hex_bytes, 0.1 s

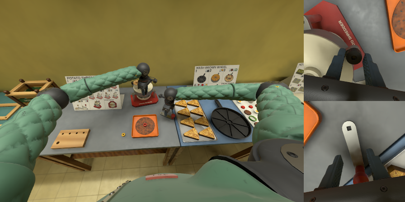R 125 680 487, 0 100 0, 52 0 86, 45. L -57 567 604, 0 100 0, -48 0 -88, 34. Base. Head -14 47. Camera 739, 0 74 67, 100 0 0

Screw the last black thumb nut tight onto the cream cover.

8008008008008008009848008008008018025E6B1B800800800800800
